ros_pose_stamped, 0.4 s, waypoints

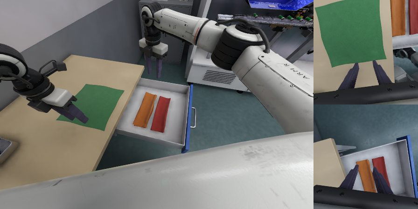R 608 -80 922, -1 -1 -100, -73 -68 1, 50. L 390 275 919, -1 0 -100, -39 -92 0, 50. Base. Head -10 56. Camera 140 -12 1310, 55 -10 -83, -17 -98 0
right_pose: {position: {x: 0.6077, y: -0.0805, z: 0.9217}, orientation: {x: 0.916, y: -0.401, z: -0.003, w: 0.005}}
right_gripper: {position: 0.0505}
left_pose: {position: {x: 0.3898, y: 0.2746, z: 0.9188}, orientation: {x: -0.980, y: 0.200, z: 0.006, w: 0.001}}
left_gripper: {position: 0.0498}
base: {forward: 0.0000, left: 0.0000, turn_left: 0.000}
head: {pan: -0.176, tilt: 0.976}

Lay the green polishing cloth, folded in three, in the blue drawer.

right_pose: {position: {x: 0.6083, y: -0.0734, z: 0.9220}, orientation: {x: 0.919, y: -0.395, z: -0.001, w: 0.005}}
left_pose: {position: {x: 0.4017, y: 0.2565, z: 0.9186}, orientation: {x: -0.979, y: 0.202, z: 0.005, w: 0.001}}
base: {forward: 0.0000, left: 0.0000, turn_left: 0.053}
head: {pan: -0.176, tilt: 0.974}
